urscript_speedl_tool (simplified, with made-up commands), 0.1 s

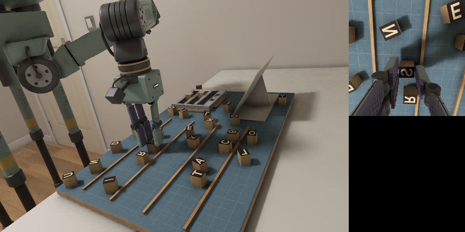R -92 239 465, 0 100 0, 87 0 -49, 21. Base. Camera 295, -6 39 92, 99 16 0

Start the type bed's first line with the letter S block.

speedl(in_tool([0.000, 0.000, -0.081, 0.00, 0.00, 0.00]), a=5)
rq_move(227)
set_base([0.000, 0.000, 0.00])
